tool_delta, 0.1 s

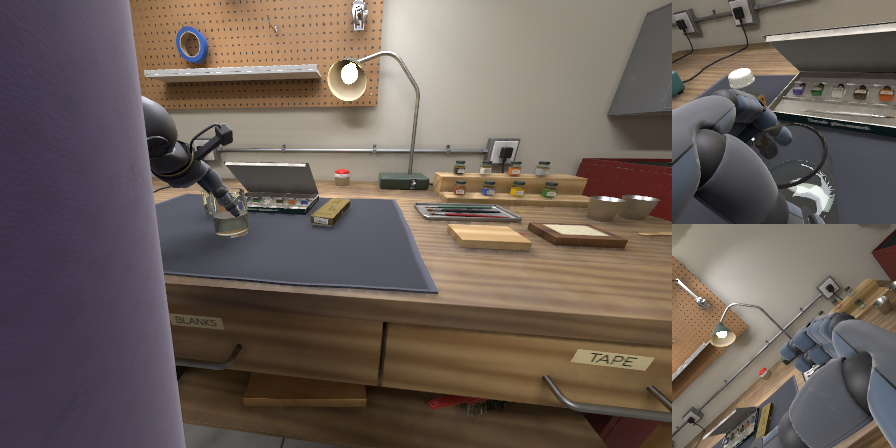R 299 -132 -5, -81 8 58, 58 3 81, 83, tips 17 -11 104, 26 92 107, 7 92 107. L -218 129 443, 33 87 35, 59 10 -80, 61, tips 17 -2 106, 26 -79 107, 7 -79 107. Head 52 21. Camera 198, 0 37 93, 100 0 0

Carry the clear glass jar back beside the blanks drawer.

R500500500500500500500 L499501502500500500485t502482500i500513499m500507500 E501500
